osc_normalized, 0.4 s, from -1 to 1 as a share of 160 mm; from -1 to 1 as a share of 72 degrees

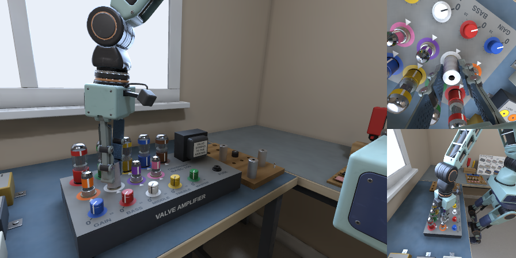R 473 272 98, 3 4 -100, -73 68 1, 27. Base. Camera 51 382 297, 76 -60 -24, -61 -79 5

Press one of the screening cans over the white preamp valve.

[-0.002, 0.003, 0.042, 0.000, 0.000, 0.000, 0.79, 0.000, 0.000, 0.000]
